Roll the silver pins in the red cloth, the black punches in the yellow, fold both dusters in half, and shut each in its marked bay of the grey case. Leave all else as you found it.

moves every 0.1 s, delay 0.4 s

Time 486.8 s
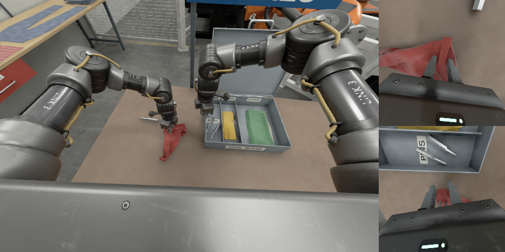C558 R518634345501600500519500402030e570540328 L474667345500600499531501595027e427560333 E502558

L500500499500500500494
L499500498500500500490
L499500498
L499499498500500500492
L499499498
L500500498500500500497
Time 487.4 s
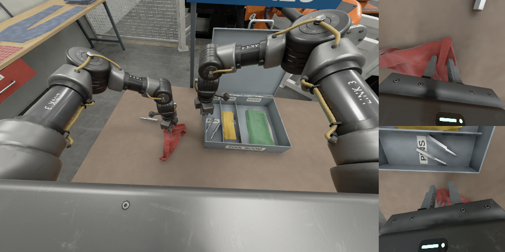C558 R518634345501600500519500402030e570540328 L474667345500600499531501595018e427560332 E502558

L500500497
L499500497500500500505
hold
hold
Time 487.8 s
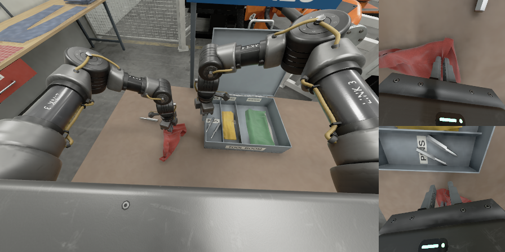C558 R518634345501600500519500402030e570540328 L474667344500600499531500595002e426560332 E502558

L500500500500500500495
hold
hold
hold
